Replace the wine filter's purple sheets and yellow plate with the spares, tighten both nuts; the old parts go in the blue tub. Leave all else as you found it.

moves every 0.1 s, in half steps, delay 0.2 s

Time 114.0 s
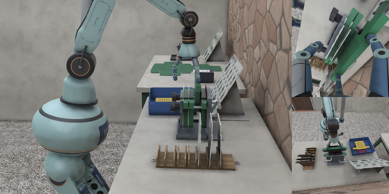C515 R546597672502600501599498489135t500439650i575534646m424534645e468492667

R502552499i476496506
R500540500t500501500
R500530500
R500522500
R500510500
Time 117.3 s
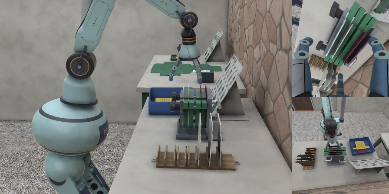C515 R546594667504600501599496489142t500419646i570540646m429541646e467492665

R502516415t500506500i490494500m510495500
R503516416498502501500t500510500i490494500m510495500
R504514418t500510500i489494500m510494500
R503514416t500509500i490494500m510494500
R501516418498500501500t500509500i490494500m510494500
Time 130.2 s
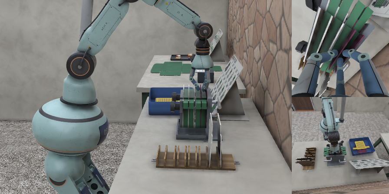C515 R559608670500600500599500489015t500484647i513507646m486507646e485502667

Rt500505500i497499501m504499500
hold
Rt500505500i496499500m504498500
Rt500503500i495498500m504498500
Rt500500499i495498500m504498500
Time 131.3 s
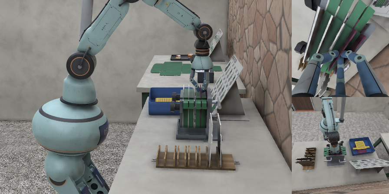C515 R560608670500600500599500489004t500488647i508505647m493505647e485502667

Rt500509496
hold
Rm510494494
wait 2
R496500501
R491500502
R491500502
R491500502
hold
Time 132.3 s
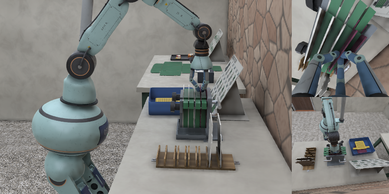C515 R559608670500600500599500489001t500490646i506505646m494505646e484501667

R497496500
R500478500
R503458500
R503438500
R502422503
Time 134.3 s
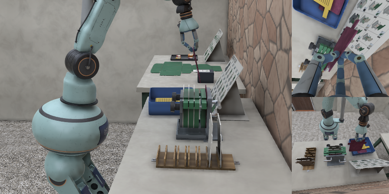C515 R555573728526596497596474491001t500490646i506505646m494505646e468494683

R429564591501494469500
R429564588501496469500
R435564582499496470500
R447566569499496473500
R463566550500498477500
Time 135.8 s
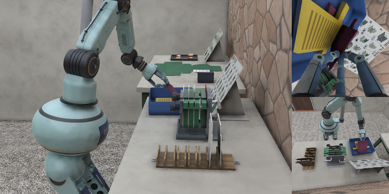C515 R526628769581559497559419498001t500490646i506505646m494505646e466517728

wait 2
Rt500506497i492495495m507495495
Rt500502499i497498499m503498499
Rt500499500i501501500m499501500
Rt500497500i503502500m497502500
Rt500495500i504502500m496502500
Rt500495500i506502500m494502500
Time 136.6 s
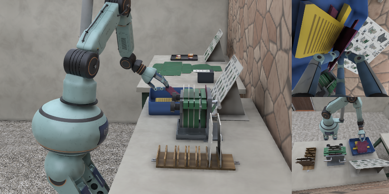C515 R526629770582557497557418498003t500488647i507505647m493505647e466518729

hold
hold
R497498500
R483488501
R469474499i501500500
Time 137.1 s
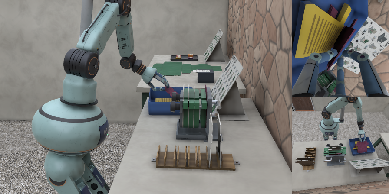C515 R526629770582557497557418498016t500482647i513508646m487508647e466518729

R472460481499500506500
R487450457500502513500t500502500
R516442429502504519500
R540438408501506524500
R548436396502506529500
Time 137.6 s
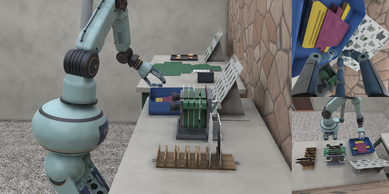C515 R521620763578562497562422497016t500483647i514508647m487508647e463505716

R549436393502506529500
R549436393501506527500
R547440395501506527500t500495500i504503500m495503500
R546448390501504527500
R542458385501502527500
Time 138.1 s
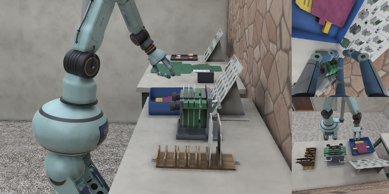C515 R532605737561579495579439493016t500484647i514508647m487508647e461492690

R536470380501502527500i502501500
R532482376501502527500
R528490371501502527500
R526494371501500527500
R526496371500500526500
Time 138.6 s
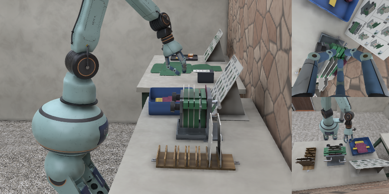C515 R541595705538592497592462489026t500479647i518511646m482511647e455488672

R524502372500500523500
R523508370500500520500
R521510372498500517500
R520514373497500512500
R518518371497500510500
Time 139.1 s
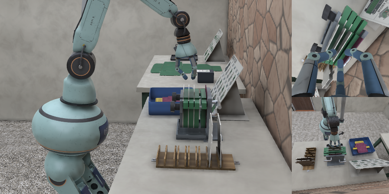C515 R548594670517599500598483488026t500479647i518511646m482511647e462490666

R517522370497498510500
R517524370499498508500
R518524371498500507500
R518524374498500507500
R518522377498500507500
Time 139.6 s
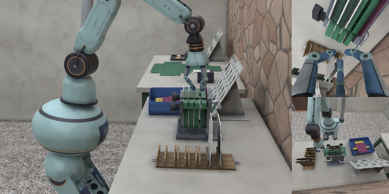C515 R553599634508600501599492489026t500479647i518511646m482511647e474496656

R517522375498500507500
R517522382
R514520395498500504500
R510514426498500504500
R507510454
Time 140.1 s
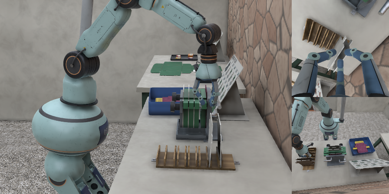C515 R557604600502600501599498489026t500479647i518511646m482511647e487508639

R503504478498500501500
R502500493
hold
hold
hold
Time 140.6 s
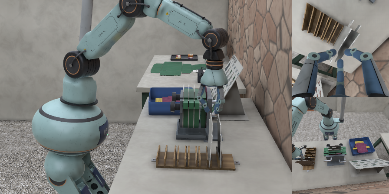C515 R559606588500600500599500489026t500479647i518511646m482511647e491515632

R500516500
R500532500
R500536500
R500532500
R500528500
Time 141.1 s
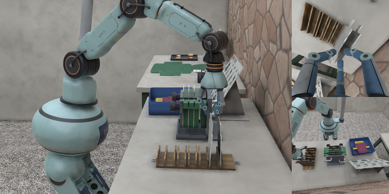C515 R559610588500600500599500489026t500479647i518511646m482511647e491516632

R500522500t500506500i496498500m504497500
R496512501
R491504502t500506500i496497500m504497500
R488500501t500506500i496497500m505497500
R488500501t500506500i496497500m505498500
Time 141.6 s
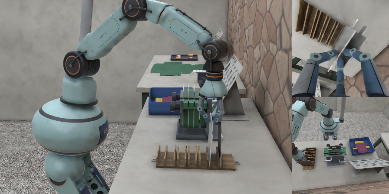C515 R559617588500600500599500489020t500484647i516509647m484509647e493518631

R493500501t500506500i496498500m505498500
Rt500502500i495498500m505497500
Rt500500499i500500499m505496499
Rm506496499
Rt500503499i499499500
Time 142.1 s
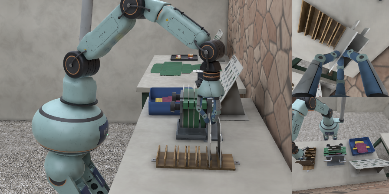C515 R557616588500600500599500489008t500490648i511507647m489507648e492516632

Rt500507498i494496498m505496497
Rt500510495i490494495m507494494
Rt500511494i489493493m510492492
R500496500i492493495
R500480500
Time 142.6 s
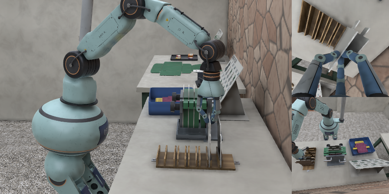C515 R557617588500600500599500489002t500491647i507506646m494506647e492516632

R500460500m508491494
R500438503
R499422506
R503410513
R503404523
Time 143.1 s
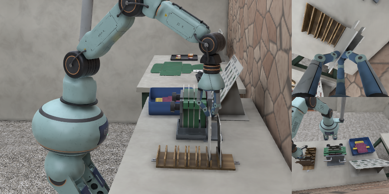C515 R557608588500600500599500489002t500491647i507505645m494505646e489514633

R501406543
R498416560
R498430575500500503500i494493496m507490494
R498444588501500504500
R497450596
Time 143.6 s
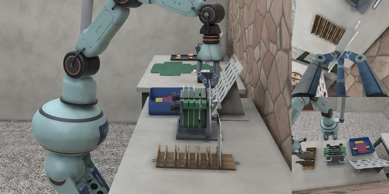C515 R557583598500600500599500489002t500491647i507505645m494505646e483505641

R495450598502500503500
R497454599502500503500
R499462600
R503470602502500503500
R506478605i495493496
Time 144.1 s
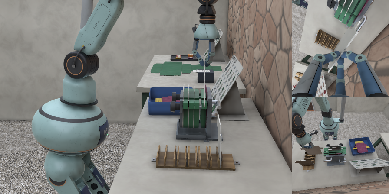C515 R556569624497600500599503489002t500490647i507505645m494505646e476497653

R509488605
R511496608
R511500605
R511502598
R508512572
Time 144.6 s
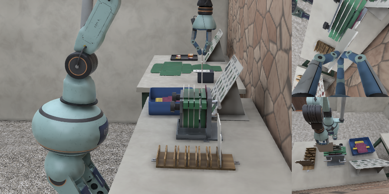C515 R557564652496600500599504489002t500490647i507505645m494504646e474495662

R505522549i496493497m506490495
R504528525
R501528507
R500518500
hold
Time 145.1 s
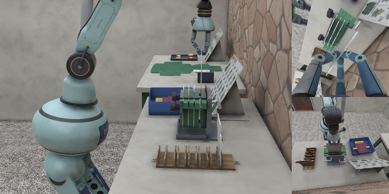C515 R559568670496600500599504489002t500490647i507505646m494504646e476496667

R500500500
hold
hold
R497504502500498500500t499511494i497492496
R495508504500496500500
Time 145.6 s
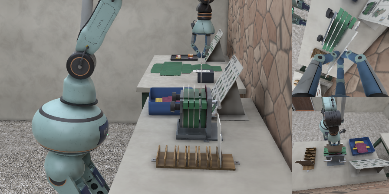C515 R559570670496600501599504489002t500490647i507505646m494504646e476496667

R494510502500496500500
R497510500
R500508500
R500508500
R500508500
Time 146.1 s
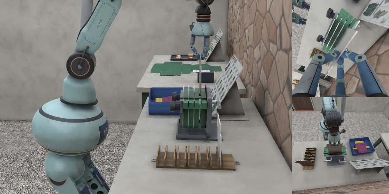C515 R558573671496600501600504491002t500490647i507504645m494504646e475496667

R500508500
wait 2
R500500500t499512494i498493497m506491495
hold
R500502500
R499516498
R499534496503500500500
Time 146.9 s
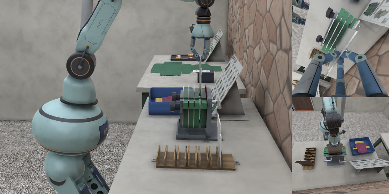C515 R558574671496600501600504491002t500490647i508504645m494504646e476496667

R501552494t500511495i491495495m510494494
R499564496502500499500
R499568498502500499500
R499570498
R500568500
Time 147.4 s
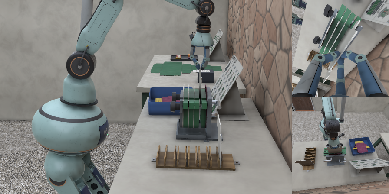C515 R558585670496600502600504491001t500490647i507505645m494505646e478497666

R500566500
R500556500
R500542500
R499530498
R499522498t500508496i493495496m507494495
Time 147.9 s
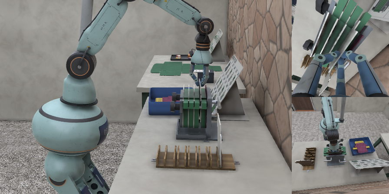C515 R558603670496600503600504491001t500490647i507505645m494505646e484501666

R500512500t500503499i498498499m502498499
Rt500499500i501501500m499501500
Rt500497500i503501500m497502500
Rt500495500i504502500m496502500
hold
